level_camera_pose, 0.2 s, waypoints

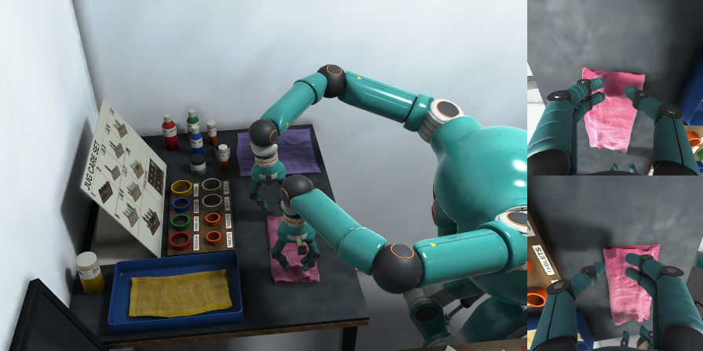R -2 1041 1211, 9 100 0, 99 -9 5, 28, tips 0 -23 145, 12 22 147, -12 22 147. L 52 1051 994, 0 100 0, -100 0 -9, 28, tips 0 23 146, 12 -22 147, -12 -22 147. Base. Camera 1110, -2 61 79, 100 3 0
R500760553509600500599491505028t500500500i500500500m500500500 L513763499500600500400500491028t500500500i500500500m500500500 B500500500

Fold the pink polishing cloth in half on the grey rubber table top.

Rm500501500 L508762498504600501400504492028i500501500m500500501
